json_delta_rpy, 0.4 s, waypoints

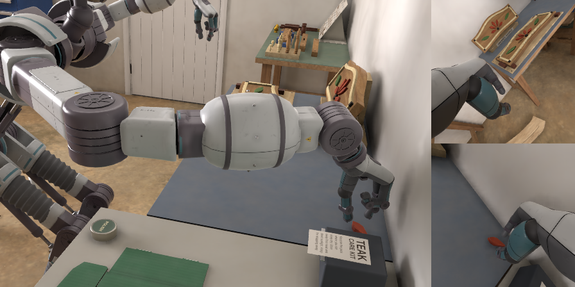R 968 -420 60, 0 0 -100, 93 38 0, 16, tips 21 32 153, 23 84 155, 9 54 93. L 454 681 176, 1 0 -100, -86 51 0, 13, tips 21 -34 153, 23 -81 155, 9 -54 93. Camera 722 -1272 609, -9 89 -44, 99 13 6

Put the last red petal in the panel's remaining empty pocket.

{"right": {"position": {"x": 8.5, "y": 17.4, "z": -31.9}, "grip": 0.09, "thumb": {"thumb_x": 0.0, "thumb_y": 3.6, "thumb_z": -0.5}, "index": {"index_x": 0.0, "index_y": -2.6, "index_z": -0.5}, "middle": {"middle_x": 0.0, "middle_y": 0.0, "middle_z": -1.5}}, "left": {"position": {"x": 0.2, "y": -0.1, "z": -0.7}, "rotation": {"roll": 0.0, "pitch": 0.1, "yaw": -0.4}, "thumb": {"thumb_x": 0.1, "thumb_y": -0.1, "thumb_z": 0.0}, "index": {"index_x": -0.4, "index_y": -0.3, "index_z": -0.2}, "middle": {"middle_x": 0.0, "middle_y": 0.0, "middle_z": 0.1}}}
